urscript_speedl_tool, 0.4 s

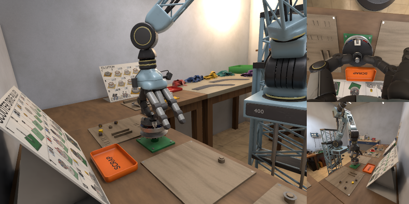R -22 224 626, 0 100 0, 55 0 -84, 27, tips 0 -26 158, 30 124 157, 0 24 160, -30 125 157. Base. Camera 321, -2 26 97, 100 9 0

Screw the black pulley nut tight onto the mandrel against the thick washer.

speedl(in_tool([0.000, 0.000, 0.000, 0.00, 0.00, -0.02]), a=5)
rq_move(225)
set_thumb([0.000, 0.013, 0.000])
set_index([0.000, 0.000, 0.000])
set_middle([0.000, -0.013, 0.000])
set_ring([0.000, 0.000, 0.000])
set_base([0.000, 0.000, 0.000])
